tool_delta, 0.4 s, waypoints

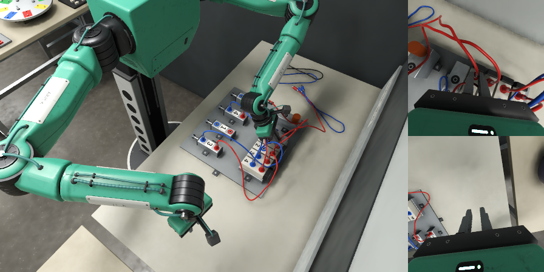R -35 742 221, 2 100 0, -69 1 -73, 20. L 278 864 573, 54 82 -19, -35 1 -94, 11. Base. Camera 956, 0 82 57, 100 1 0

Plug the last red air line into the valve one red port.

R500500500 L499500502500500500489 B500500500
